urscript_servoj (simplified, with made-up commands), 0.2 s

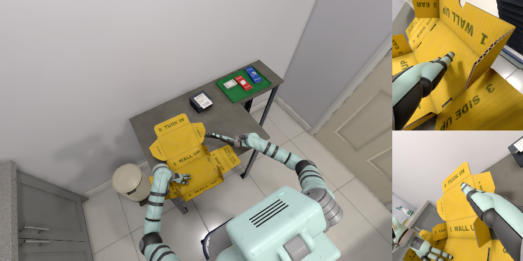R joints 29 43 -26 95 128 -39 36, 519 -108 948, -15 99 -2, 98 14 -16, 25, tips 46 87 62, 23 121 81, 4 128 85. L joints 44 30 -28 92 96 -117 -7, 481 151 822, 0 33 -94, -2 94 33, 25, tips 47 -87 62, 23 -120 81, 4 -129 85. Torso joints 237. Base. Camera 132 133 1852, 49 -20 -85, -48 -88 -7
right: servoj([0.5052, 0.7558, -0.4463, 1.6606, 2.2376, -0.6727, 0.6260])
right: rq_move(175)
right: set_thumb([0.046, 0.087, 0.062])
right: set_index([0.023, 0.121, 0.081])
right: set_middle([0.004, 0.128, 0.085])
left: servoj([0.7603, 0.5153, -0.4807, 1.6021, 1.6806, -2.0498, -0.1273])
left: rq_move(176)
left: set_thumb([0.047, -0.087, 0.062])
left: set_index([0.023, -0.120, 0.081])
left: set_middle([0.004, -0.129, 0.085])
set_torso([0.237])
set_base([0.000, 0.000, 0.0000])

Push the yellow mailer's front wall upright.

right: servoj([0.5071, 0.7546, -0.4470, 1.6586, 2.2367, -0.6726, 0.6258])
right: set_thumb([0.048, 0.087, 0.063])
left: servoj([0.7743, 0.5111, -0.5117, 1.5810, 1.6654, -2.0730, -0.1048])
left: rq_move(225)
left: set_thumb([0.047, -0.088, 0.062])
left: set_index([0.023, -0.121, 0.081])
left: set_middle([0.004, -0.115, 0.099])
set_base([0.000, 0.000, 0.0002])
